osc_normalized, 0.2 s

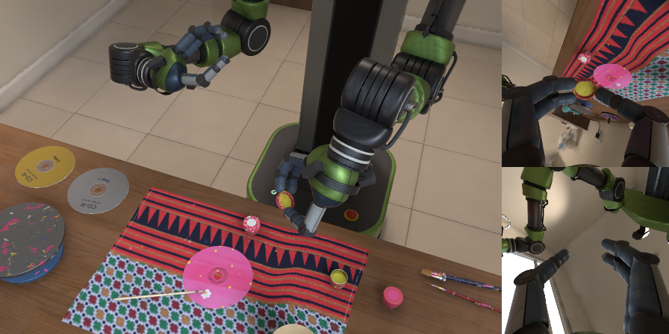R 434 -179 228, -26 82 50, -81 -47 35, 46, tips 0 -32 146, 12 31 147, -12 31 147. L 664 31 130, -2 -56 -83, 86 41 -30, 24, tips 0 21 129, 12 -20 130, -12 -20 130. Camera 1110 140 702, -64 -24 -73, -36 93 1

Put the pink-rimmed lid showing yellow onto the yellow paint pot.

[0.106, 0.079, 0.072, -0.178, -0.175, -0.209, 0.27, 0.000, 0.000, 0.000, 0.000, 0.000, 0.000, 0.000, 0.000, 0.000, -0.056, -0.060, 0.119, -0.268, 0.183, -0.038, 0.85, 0.000, 0.000, 0.000, 0.000, 0.000, 0.000, 0.000, 0.000, 0.000]
